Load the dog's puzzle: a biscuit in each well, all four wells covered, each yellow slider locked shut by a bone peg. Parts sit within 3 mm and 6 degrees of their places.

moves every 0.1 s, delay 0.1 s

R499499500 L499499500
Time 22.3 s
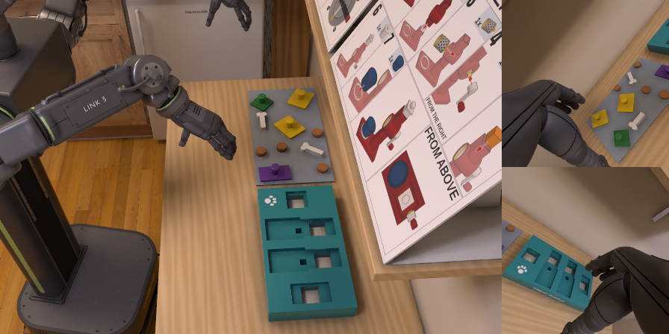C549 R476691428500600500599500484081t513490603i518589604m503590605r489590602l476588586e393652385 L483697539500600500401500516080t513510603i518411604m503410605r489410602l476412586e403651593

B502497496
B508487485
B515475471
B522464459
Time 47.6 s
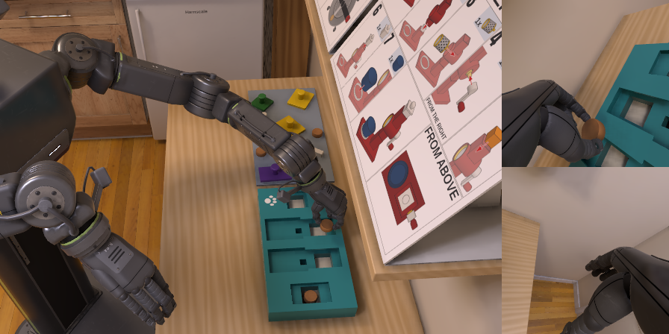C549 R459671338500600500587500451081t513490603i518589604m503590605r489590602l476588586e365632327 L541750419499600500408500540015t512480604i512442606m506464561r492466555l482467549e471711486

L496521471
L497515486
L498509494
hold
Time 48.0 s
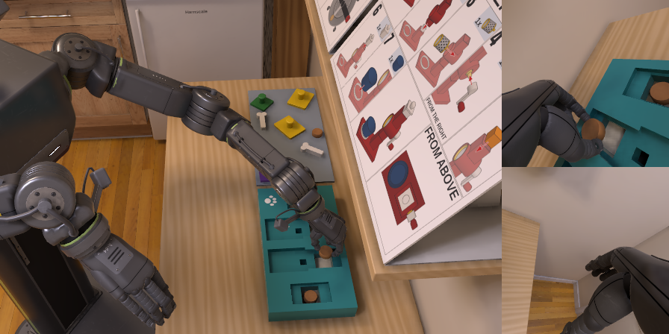C549 R459671338500600500587500451081t513490603i518589604m503590605r489590602l476588586e365632327 L540756407500600500409500541015t512480604i512442606m506464561r492466555l482467549e471712475

hold
L499499501500500500500
L499499501
L499500501
L499505501
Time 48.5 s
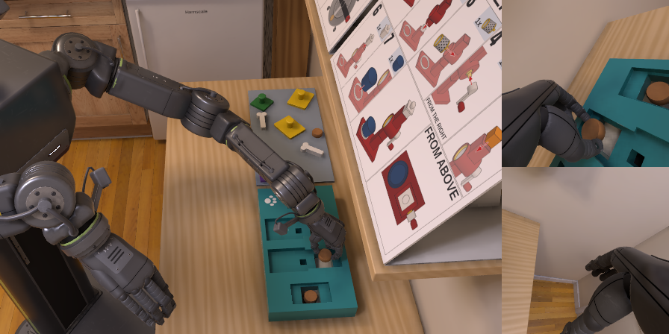C549 R459671338500600500587500451081t513490603i518589604m503590605r489590602l476588586e365632327 L540757406500600500409500541015t512480604i512442606m506464561r492466555l482467549e471713475

L499510501
L498513501
L498513501
L498510500
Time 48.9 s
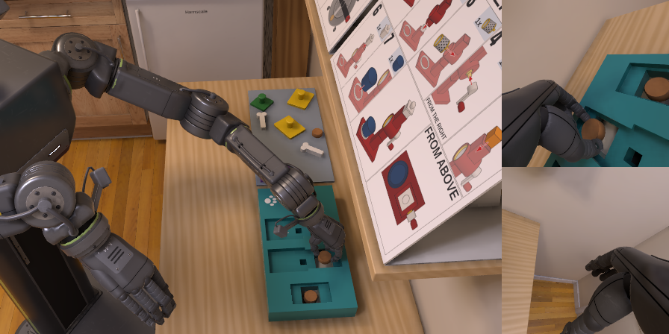C549 R459671338500600500587500451081t513490603i518589604m503590605r489590602l476588586e365632327 L540760406500600500409500541015t512480604i512442606m506464561r492466555l482467549e470714474

Lt500499500
L499502501t500499500i500501500
L499500501t500501500i500499500
Lt500502500i500498500
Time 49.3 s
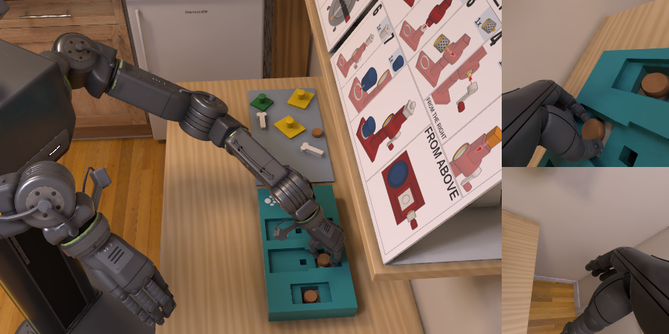C549 R459671338500600500587500451081t513490603i518589604m503590605r489590602l476588586e365632327 L540763406500600500409500541015t512480605i512442606m506464561r492466555l482467549e470715474

Lt500503500i500497500
Lt500504500i500495500
Lt500502500i500497500m500500501l500500501
hold
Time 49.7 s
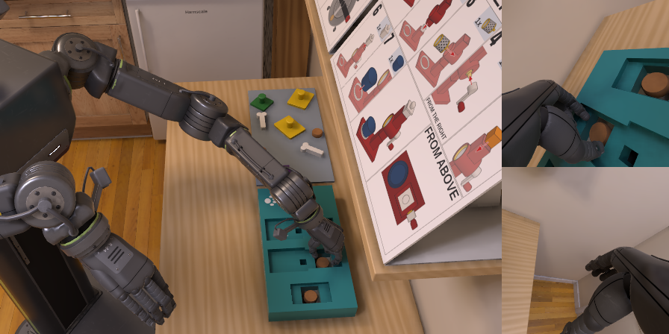C549 R459671338500600500587500451081t513490603i518589604m503590605r489590602l476588586e365632327 L540763406500600500409500541020t512484605i512438606m506464561r492466555l482467549e470715474

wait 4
L499499501
L499499502
hold
hold
hold
L499486501
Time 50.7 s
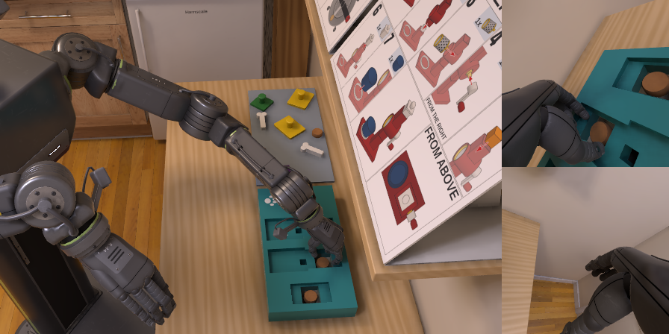C549 R459671338500600500587500451081t513490603i518589604m503590605r489590602l476588586e365632327 L540763407500600500409500541021t512484605i512437606m506464562r492466555l482467550e470715474

L497473504500499500500t500501500i500499500
L491469521500496500500t500504500i500496500
L484475541500492500500
L478484557500489501500
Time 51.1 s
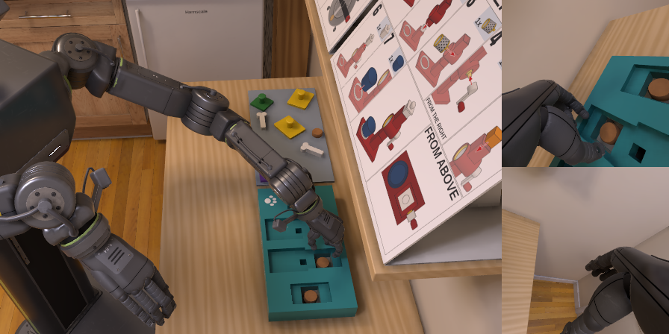C549 R459671338500600500587500451081t513490603i518589604m503590605r489590602l476588586e365632327 L539756409500600500408500539024t512486605i512435606m506464562r492466555l482467550e471713477

L474490566500488501500e490500565
L473495569500487501500
L472499570500487500500
L472501570500487500500
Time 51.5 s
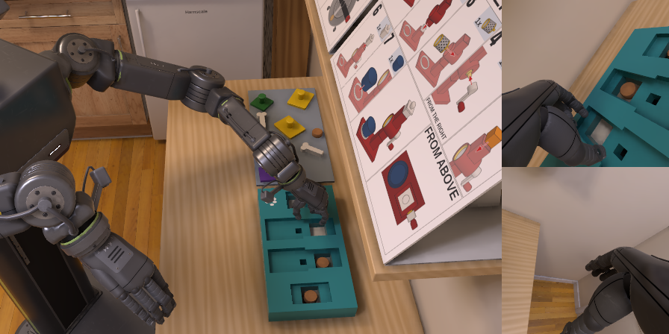C549 R459671339500600500587500451081t513490603i518589604m503590605r489590602l476588586e365632327 L532753429500600500404500527026t512488605i512433606m506464562r492466555l482467550e468714497

L472502570501487501500
L472502569501487501500
L472503569501486501500
L472504569500486501500
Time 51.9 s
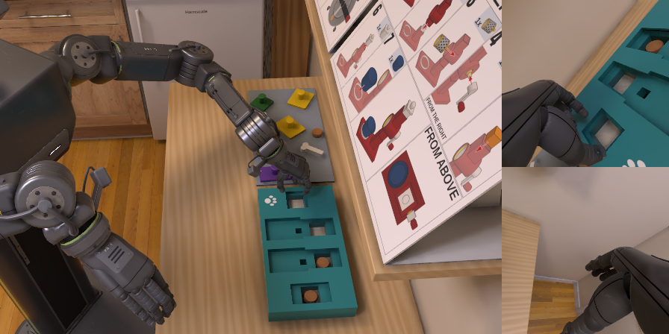C549 R459671339500600500587500451081t513490603i518589604m503590605r489590602l476588586e365632327 L523754451500600500401500513027t512488605i512433606m506464562r492466555l482467550e460711517

L472505570500486501500
L472506570500487500500
L472507569501487500500
L472508567501487500500
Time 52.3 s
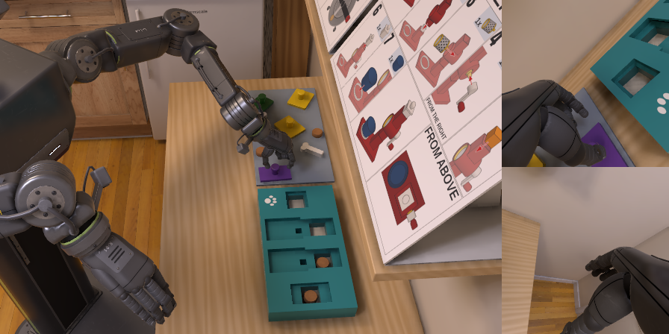C549 R459671339500600500587500451081t513490603i518589604m503590605r489590602l476588586e366632327 L515756473500600499400500498027t512488605i512433606m506464562r492466555l482467550e451699534

L474509563501488501500
L478510552500490501500
L483510540500492501500
L489507525
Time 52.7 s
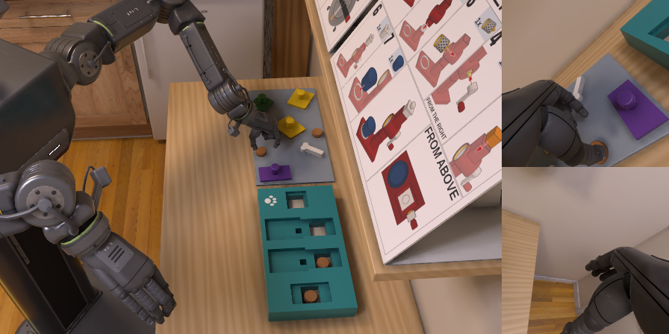C549 R459671339500600500587500451081t513490603i518589604m503590605r489590602l476588586e366632327 L507759492500600500401500485027t512488605i512433606m506464562r492466555l482467550e445680542

hold
hold
hold
hold
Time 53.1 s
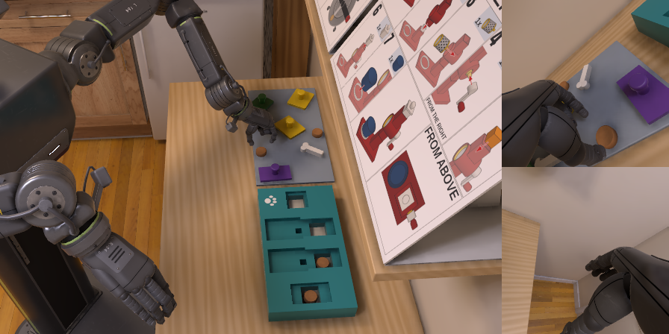C549 R459671339500600500587500451081t513490603i518589604m503590605r489590602l476588586e366632327 L506760497500600500402500482027t512488605i512433606m506464562r492466555l482467550e444675543

hold
L498508499
L498517499
L498522499
L499522500
L499515500
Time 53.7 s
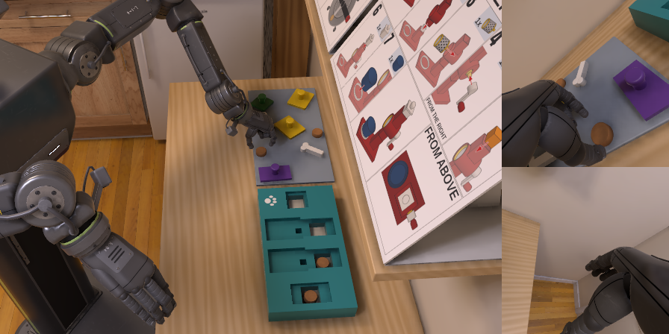C549 R459671339500600500587500451081t513490603i518589604m503590605r489590602l476588586e366632327 L505764496500600500402500482027t512488605i512433606m506464562r492466555l482467550e444678543

L499508500
hold
Lt500496500i500504500
Lt500494500i500507500
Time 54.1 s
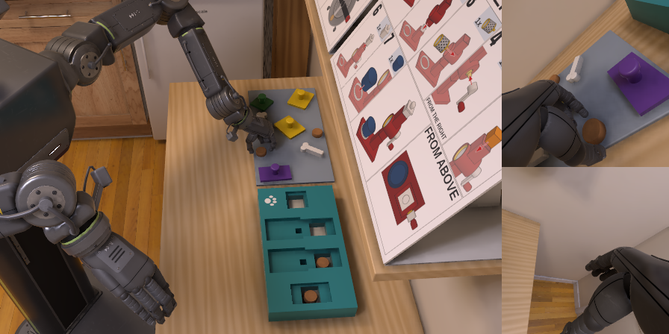C549 R459671339500600500587500451081t513490603i518589604m503590605r489590602l476588586e366632327 L506768496500600500402500482027t512488605i512433606m506464562r492466555l482467550e445682543

hold
Lt500495500i500506499
Li501505499
Lt501494499i501508498m500500498r500500499l501500499
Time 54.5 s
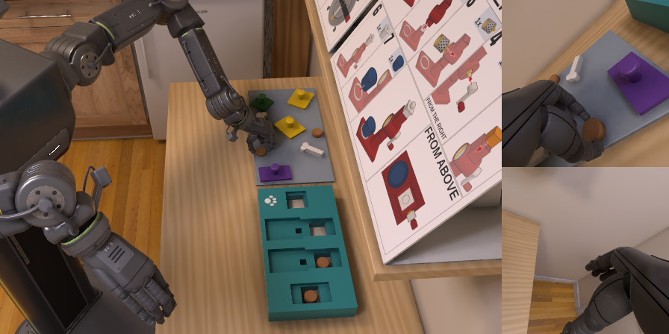C549 R459671339500600500587500451081t513490603i518589604m503590605r489590602l476588586e366632327 L506769496500600500402500482017t512482605i513440606m506464562r492466555l482467550e445682543

Lt501500500i500501500m500500501r500500501l501500500
Lt501495499i500504499m499500500r499500500
Li500504499m500500498r500500498l500500498
Lt500494499i501505499
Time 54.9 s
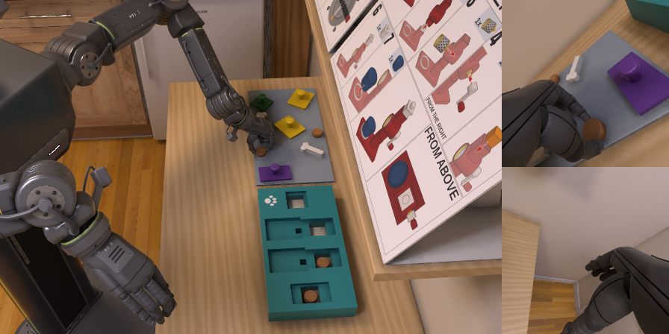C549 R459671339500600500587500451081t513490603i518589604m503590605r489590602l476588586e366632327 L506768496500600500402500482014t513480604i513443605m505464562r492466555l483467550e445682543

Lm500500497
Lm500500497r500500498l500500498
Li500505499r500500498
L499497499m500500498r500500498l500500498
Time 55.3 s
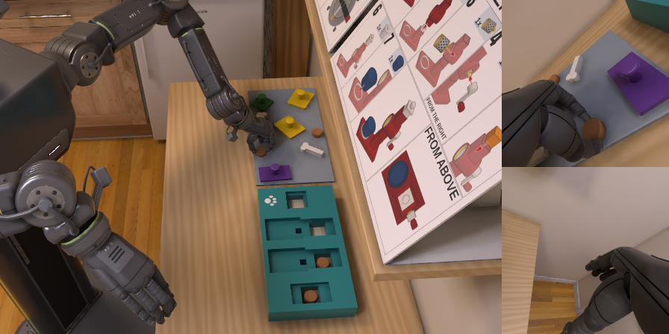C549 R459671339500600500587500451081t513490603i518589604m503590605r489590602l476588586e366632327 L506768496500600500402500482014t513480604i513443605m505464558r492466553l482467547e445682543

L500488497
L502476492500502500500
L509468479500504500500t500496499r499499499l500499500
L516465464500506500500i501504499
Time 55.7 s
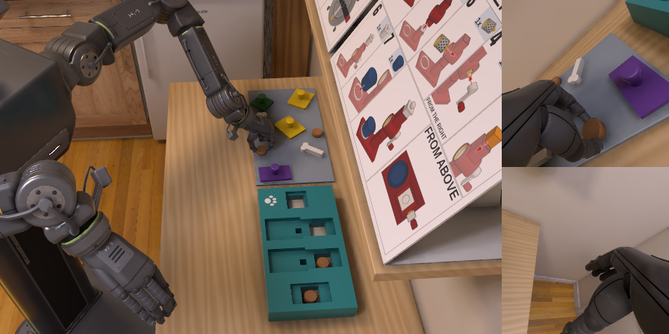C549 R459671339500600500587500451081t513490603i518589604m503590605r489590602l476588586e366632327 L506764495500600500401500483014t513480604i513443605m505464556r492466551l482467545e444680543

L522467452500508500500t499497499m500500501r500499500
L525471445500509500500r500500501e518546480
L527476442500509500500t500495499i500505499
L527480439500509500500t500494499m500499500
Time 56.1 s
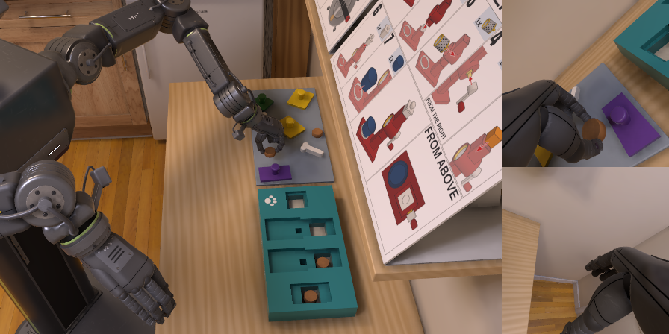C549 R459671339500600500587500451081t513490603i518589604m503590605r489590602l476588586e366632327 L512756483499600500401500490014t512480604i513444605m505464557r492465550l482466546e447688540

L528483438500509499500t501494499m500499499r500500499
L528486437500509499500
L528490437500509499500
L528493436500509499500e531520444
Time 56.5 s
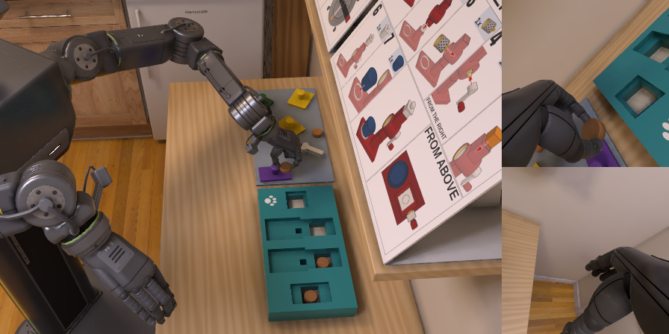C549 R459671339500600500587500451081t513490603i518589604m503590605r489590602l476588586e366632327 L522750464499600500400499499014t512480604i513443605m505463556r492465550l482466546e456704527

L528497437500509499500l500500499e530512442
L529501438499508499500e527508441
L527508441499508499500
L525515446499508499500
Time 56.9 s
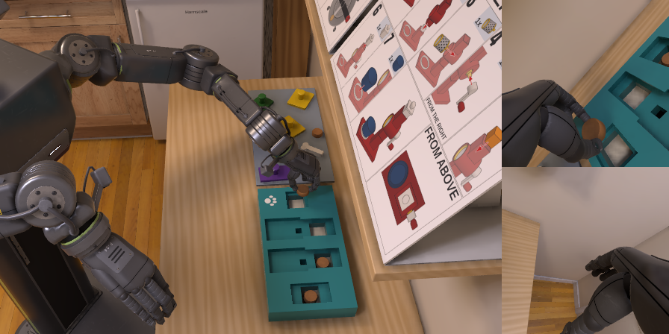C549 R459671338500600500587500451081t513490603i518589604m503590605r489590602l476588586e366632327 L531749444499600501400499509014t512480604i513443605m505463556r492465550l482466545e465710509

L518520459500507499500
L511522473500505499500
L505518487
hold
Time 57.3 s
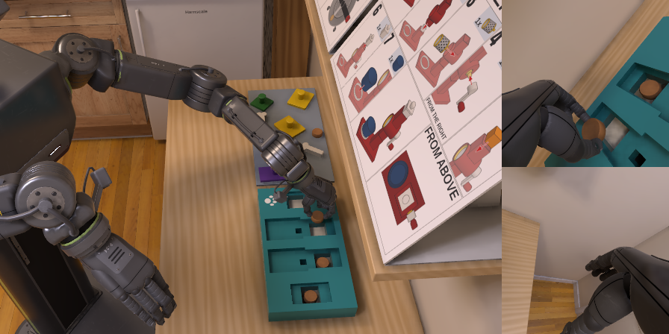C549 R459671338500600500587500451081t513490603i518589604m503590605r489590602l476588586e365632327 L538754429499600500401499517014t512480604i513443605m505463556r492465550l482466545e469712494

hold
hold
hold
hold
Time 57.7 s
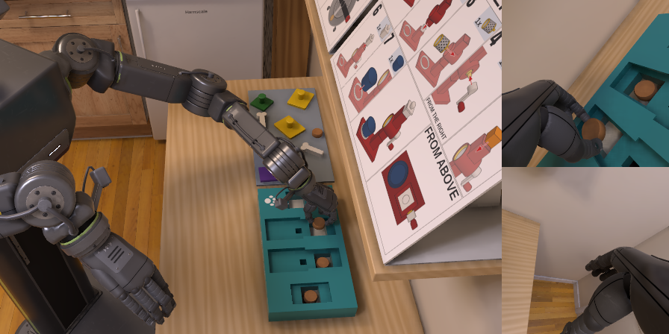C549 R459671338500600500587500451081t513490603i518589604m503590605r489590602l476588586e365632327 L539757428500600500402499518014t512480604i513443605m505463556r492465550l482466545e469713493

L500505500
L500510500
L499514500
L499514501
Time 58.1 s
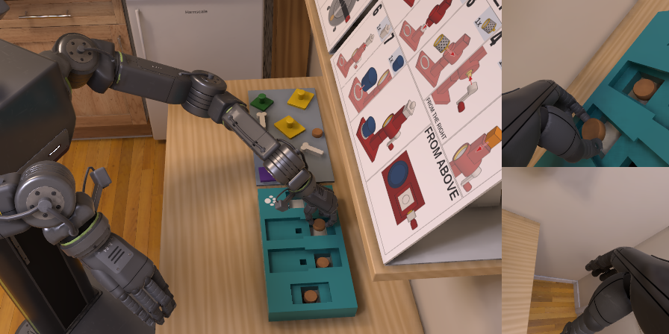C549 R459671338500600500587500451081t513490603i518589604m503590605r489590602l476588586e365632327 L539759428500600500402500518014t512480604i513443605m505463556r492465550l482466545e469714492

L499510500500501500500
Lt500496499i501504499
Lt500499500i500501500
Lt500501500i500499500
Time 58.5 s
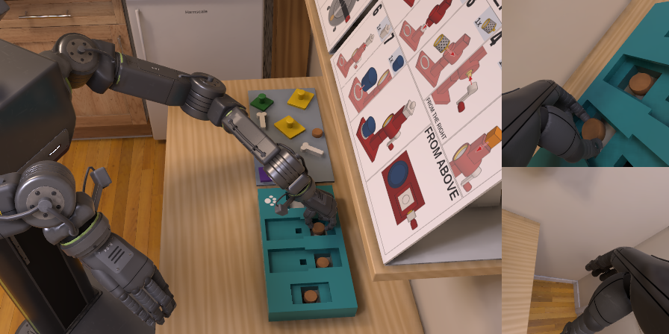C549 R459671338500600500587500451081t513490603i518589604m503590605r489590602l476588586e365632327 L539763428499600500402499518014t512480604i513443605m505463556r492465550l482466545e468715492

Lt500501500i500499500
Lt500502500i500498500
Lt500502500i500498500
hold
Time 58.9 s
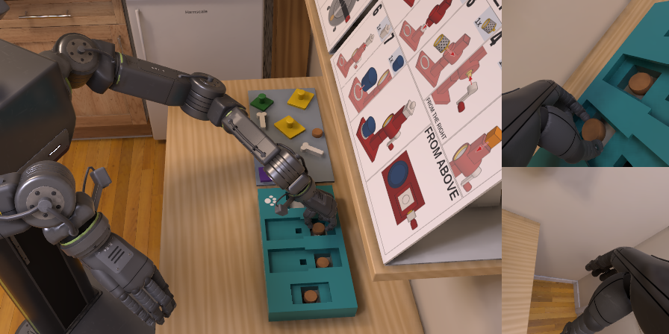C549 R459671338500600500587500451081t513490603i518589604m503590605r489590602l476588586e365632327 L539763428499600500402499518017t512482604i513441605m505463556r492465550l482466545e468715492

Li500498500m500501503r500500502l500500501
Li500498500m500501504r500502503l500500502
Lm500500505l501501504
Lt501501500r500501503
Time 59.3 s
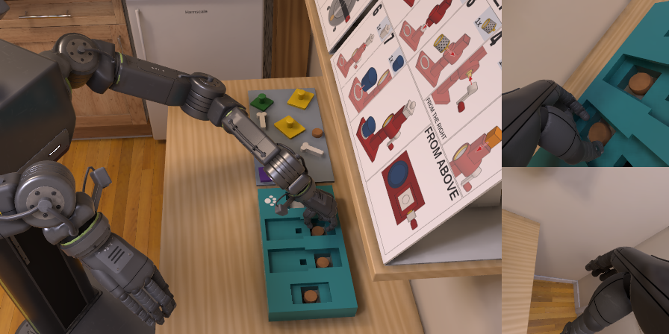C549 R459671338500600500587500451081t513490603i518589604m503590605r489590602l476588586e365632327 L539763428499600500402499518019t512483604i513439605m505464559r492467552l481466546e468715492

Li500499500m500500502
Ll500500501
Lm500500501r500499501l500500501
hold
L499497501r500499501
L499485501
L499473505500499500500t500504500i500497500
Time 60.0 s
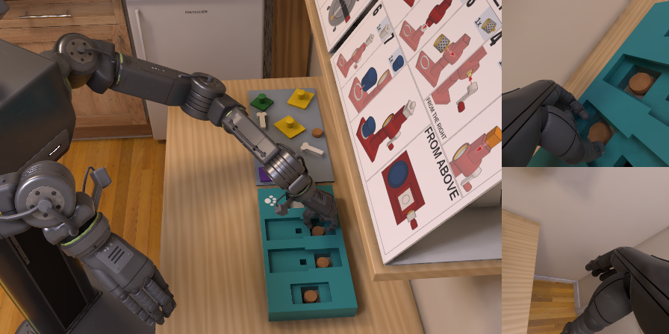C549 R459671338500600500587500451081t513490603i518589604m503590605r489590602l476588586e365632327 L539763428499600500402499518020t513483604i513438605m505463562r492466555l482467549e468715492

L500470523500495500500i500496500
L502475544500491500500t500504500
L504484562500489500500
L505492571500488500500e490487546
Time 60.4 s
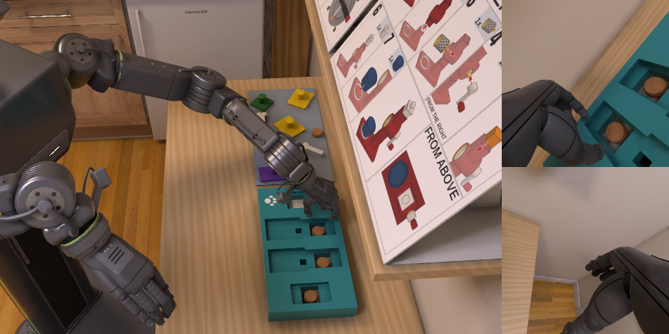C549 R459671338500600500587500451081t513490603i518589604m503590605r489590602l476588586e365632327 L539755433500600500401500514025t513487604i513434605m505463562r492466555l482467550e468713497

L505496574500487500500
L505499575500487500500
L505501575500486500500
L505502575500486500500
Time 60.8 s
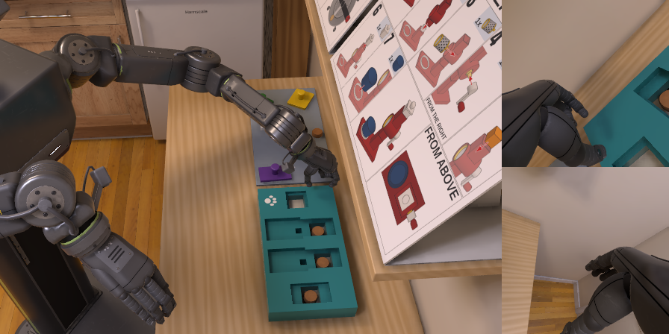C549 R459671339500600500587500451081t513490603i518589604m503590605r489590602l476588586e365633327 L541753456500600500400500501026t513488604i513434605m505463562r492466555l482467550e465709511

L504504575500486500500
L504504575501487500500
L504506575501487500500
L505506574501487500500
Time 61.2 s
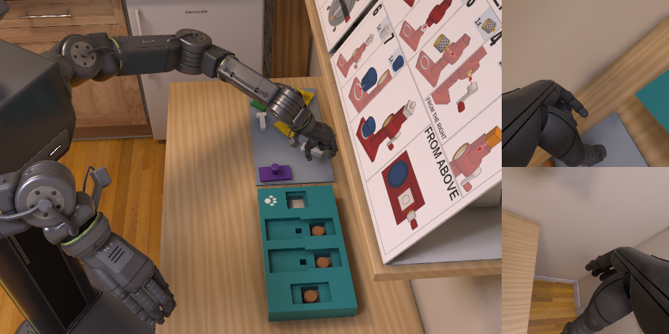C549 R459671339500600500587500451081t513490603i518589604m503590605r489590602l476588586e365633327 L543755480500600499401499486026t513488604i513434605m505463562r492466555l482467550e459704523

L505508573500487500500
L505509569500487499500
L503511558501489499500
L502511544501492499500
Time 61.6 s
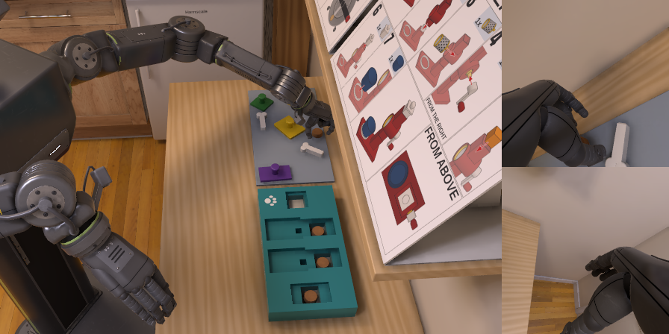C549 R459671339500600500587500451081t513490603i518589604m503590605r489590602l476588586e366633327 L545757503499600499404499472026t513488604i513434605m505463562r492466555l482467550e455700530

L500508527501495500500
hold
hold
hold
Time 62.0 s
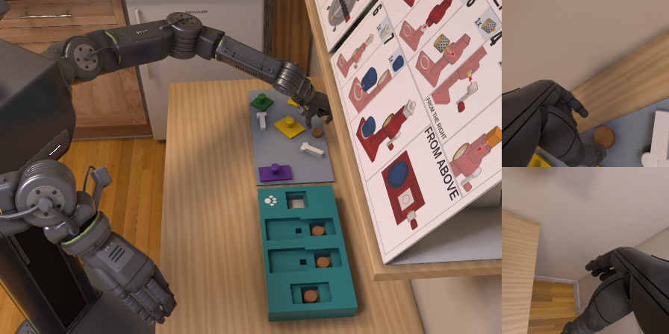C549 R459671339500600500587500451081t513490603i518589604m503590605r489590602l476588586e366633327 L546761514500600500406500465026t513488604i513434605m505463562r492466555l482467550e454700531

hold
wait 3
L499498498
hold
hold
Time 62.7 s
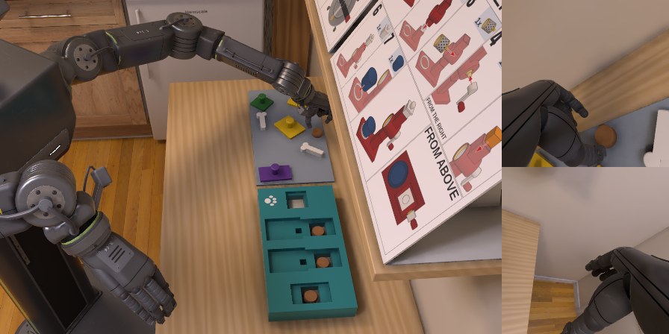C549 R459671339500600500587500451081t513490603i518589604m503590605r489590602l476588586e366633327 L546761514500600500406500465026t513488604i513434605m505463562r492466555l482467550e454700531

hold
L498499500
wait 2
L498507500
L498516501e502505495
L498522500
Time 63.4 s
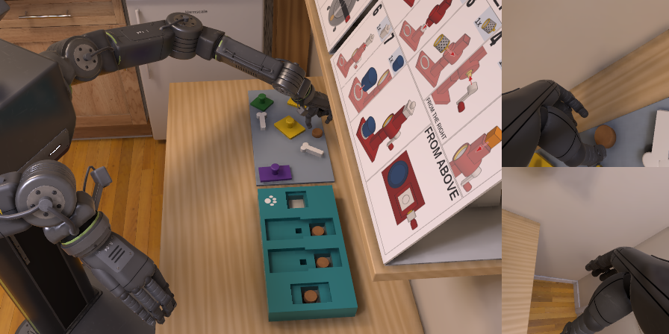C549 R459671339500600500587500451081t513490603i518589604m503590605r489590602l476588586e366633327 L546761514500600500406500465026t513488604i513434605m505463562r492466555l482467550e454700531

L498521501
L499515500
hold
hold
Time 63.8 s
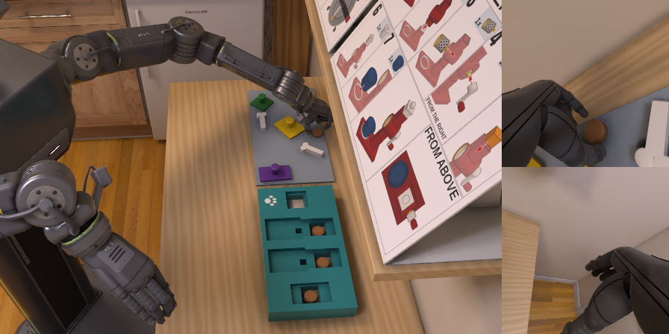C549 R459671339500600500587500451081t513490603i518589604m503590605r489590602l476588586e366632327 L546768515500600500406500465026t513488604i513434605m505463562r492466555l482467550e454702529

Lt500497500i500503500
Lt500494500i500505500
hold
Li500505500
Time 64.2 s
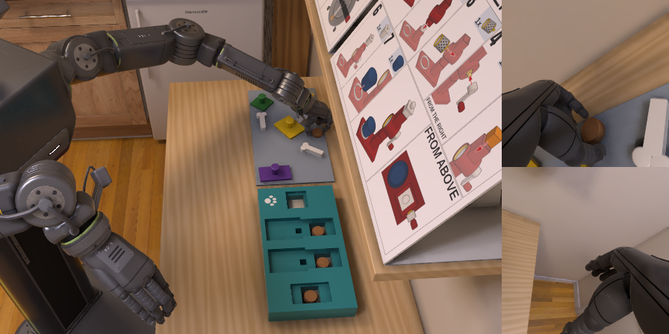C549 R459671339500600500587500451081t513490603i518589604m503590605r489590602l476588586e366632327 L546769514500600500406500465022t513484604i513437605m505463562r492466555l482467550e455703529

Lt500497500i500504500
Lt500501500i500501500
Lt500495499i500505499m500500499r500500499l500500499
Lt500499500i500501500m499500500r500501500l500500501
Li500502500r500501500
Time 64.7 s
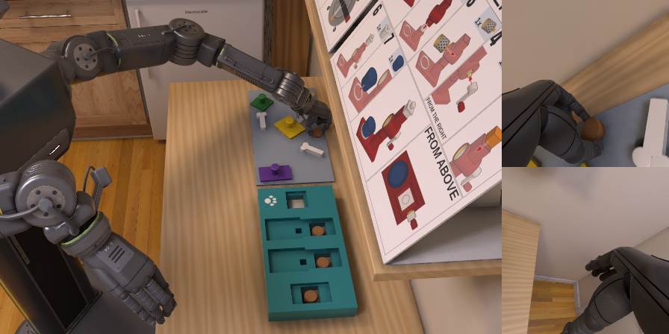C549 R459671339500600500587500451081t513490603i518589604m503590605r489590602l476588586e366632327 L546769514500600500406500465015t513481604i513442605m505463562r492466555l482467549e455703529

Lt500496499i501504499m500500498r500500499l500500499
Lt500495499i500505499r500500497
Li500505499m501500497
Lm500500497r500500498l501500498
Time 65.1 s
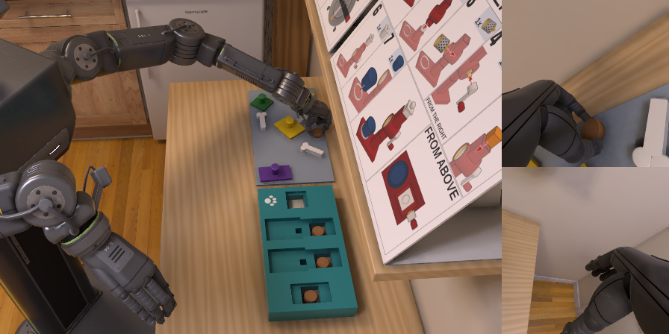C549 R459671339500600500587500451081t513490603i518589604m503590605r489590602l476588586e366632327 L546769514500600500406500465014t513480604i513443605m505463560r492467553l482467549e455703529

Lr500500498
Lm500500497l500500498
Lt500495499r500499498l500500498
hold
L498497499
L497487497500503499500
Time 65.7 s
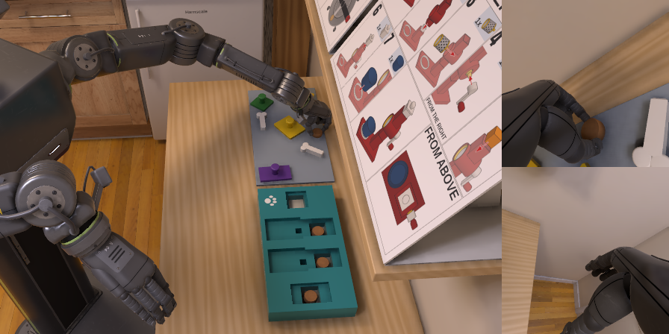C549 R459671339500600500587500451081t513490603i518589604m503590605r489590602l476588586e366632327 L546769514500600500406500465014t513480604i512443605m506463556r492466550l482467546e455703529

L496476492500507499500
L493469480500513500500
L489467466500519500500
L486471455500523500500
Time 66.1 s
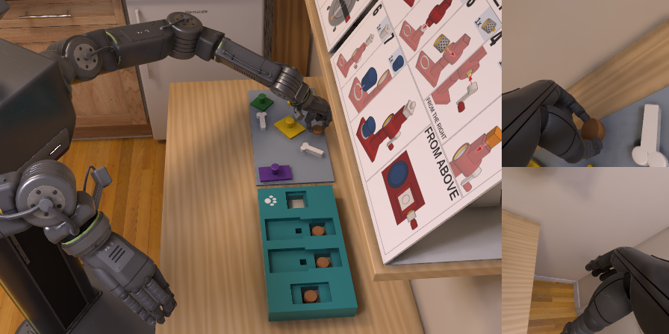C549 R459671339500600500587500451081t513490603i518589604m503590605r489590602l476588586e366632327 L545762511500600500404500473014t512480604i512443605m506463556r492466550l482467546e454700531

L484475448500525500500
L482480444499525500500
L482483443499525500500
L482487442499526500500
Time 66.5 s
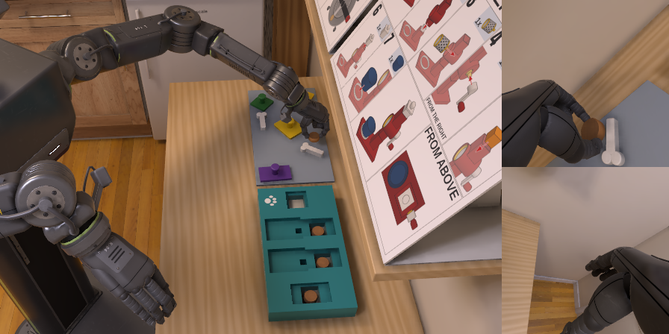C549 R459671339500600500587500451081t513490603i518589604m503590605r489590602l476588586e366632327 L540755495500600500400500499014t512480604i512443605m506463556r492466550l482467545e453696533

L482490441500526500500
L481492440500526500500
L481494440500526500500
L482497441500525500500
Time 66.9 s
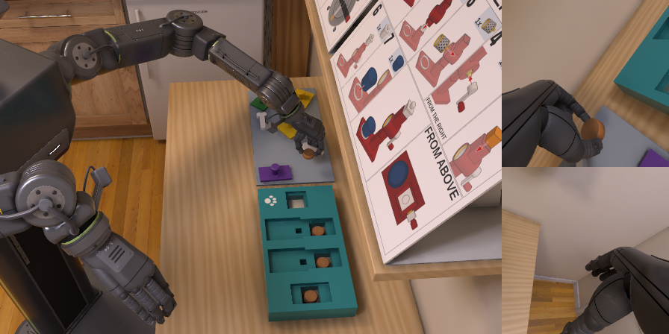C549 R459671339500600500587500451081t513490603i518589604m503590605r489590602l476588586e366632327 L535752477500600501404500527014t512480604i512443605m506463556r492466550l482467545e454698531

L482500441499525500500
L482504442499525500500e513515478
L483509446499524500500
L486513457500520500500
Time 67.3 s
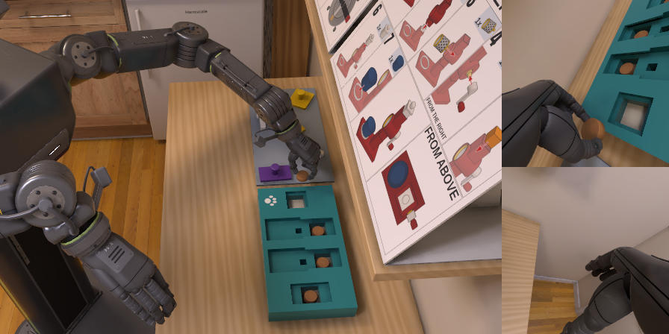C549 R459671339500600500587500451081t513490603i518589604m503590605r489590602l476588586e366632327 L530752458500600500415500552014t512480604i512443605m506463556r492466550l482467545e458702526

L490515470500516500500
L493512483
hold
L498502498
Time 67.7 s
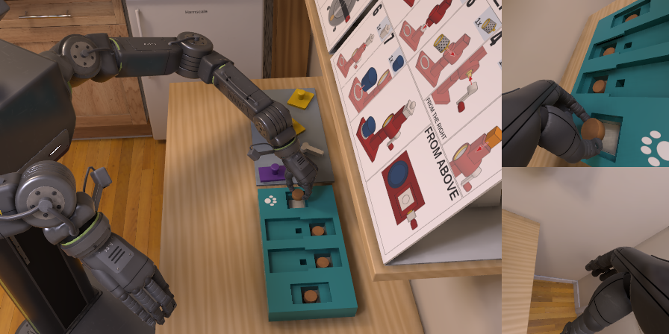C549 R459671338500600500587500451081t513490603i518589604m503590605r489590602l476588586e365632327 L527757448500600500425500566014t512480604i512443605m506463556r492466550l482467545e460707520

hold
hold
hold
L498504500
L498508500
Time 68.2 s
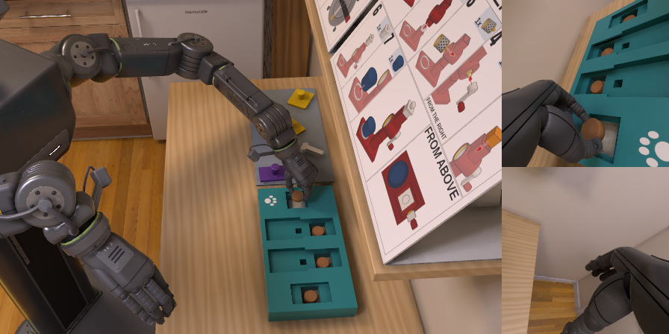C549 R459671339500600500587500451081t513490603i518589604m503590605r489590602l476588586e365632327 L527757448500600500425500566014t512480604i512443605m506463556r492466550l482467545e460707520

L498511500
L498511500
hold
L499504500t500497500l500499500
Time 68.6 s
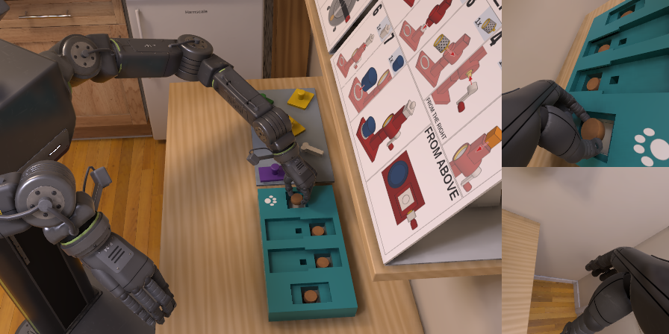C549 R459671339500600500587500451081t513490603i518589604m503590605r489590602l476588586e365632327 L527761448500600500425500566014t512480604i512443605m506463556r492466550l482467545e460708520

Lt500499500i500501500l500499500
Lt500501500i500499500l500501500
Lt500501500i500498500l500501500
Lt500502500i500498500
